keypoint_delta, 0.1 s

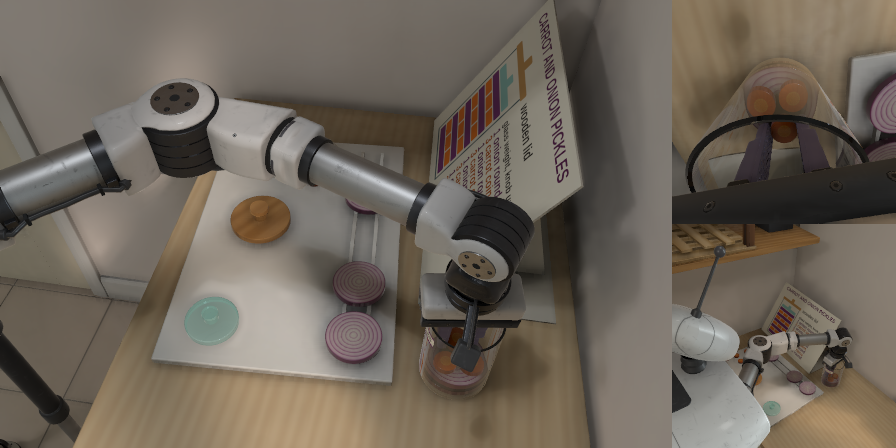R 151 663 398, 2 99 12, -100 1 3, 27. Base. Camera 717, 0 75 66, 100 1 0

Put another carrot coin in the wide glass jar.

R500500500515500500485500501
